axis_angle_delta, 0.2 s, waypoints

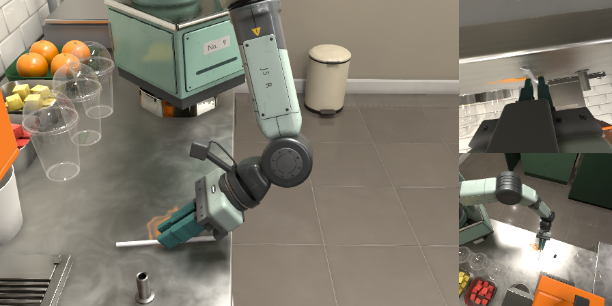R 328 373 20, 63 -50 -59, 62 78 0, 13. Camera 636 826 534, -58 -60 -56, -72 70 0

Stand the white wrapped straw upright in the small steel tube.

position: 0.0 0.0 0.0; rotation: 0.39 -0.75 0.53 0.6; gripper: 0.9
